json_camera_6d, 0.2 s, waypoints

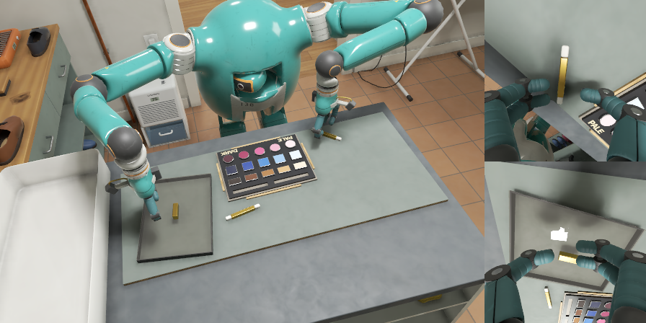R -226 119 993, 10 67 73, -37 -66 65, 27, tips 0 -23 129, 12 21 130, -12 22 130. L 252 -99 1190, 10 67 74, -50 67 -54, 39, tips 0 28 129, 12 -27 130, -12 -27 130. Base. Camera 877, -10 -67 -74
{"right": {"position": [-0.226, 0.119, 0.993], "rotation": [-0.923, 0.339, -0.184, -0.372, -0.659, 0.653], "gripper": 0.027, "thumb": [0.000, -0.023, 0.129], "index": [0.012, 0.021, 0.130], "middle": [-0.012, 0.022, 0.130]}, "left": {"position": [0.252, -0.099, 1.190], "rotation": [0.860, 0.316, -0.402, -0.501, 0.674, -0.543], "gripper": 0.039, "thumb": [0.000, 0.028, 0.129], "index": [0.012, -0.027, 0.130], "middle": [-0.012, -0.027, 0.130]}, "base": [0.000, 0.000, 0.000]}

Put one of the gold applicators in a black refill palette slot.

{"right": {"position": [-0.226, 0.120, 0.994], "rotation": [-0.923, 0.337, -0.184, -0.372, -0.660, 0.653], "gripper": 0.027, "thumb": [0.000, -0.022, 0.129], "index": [0.012, 0.021, 0.130], "middle": [-0.012, 0.022, 0.130]}, "left": {"position": [0.260, -0.094, 1.197], "rotation": [0.832, 0.348, -0.432, -0.544, 0.662, -0.516], "gripper": 0.039, "thumb": [0.000, 0.028, 0.129], "index": [0.012, -0.027, 0.130], "middle": [-0.012, -0.027, 0.130]}, "base": [0.000, 0.000, 0.000]}
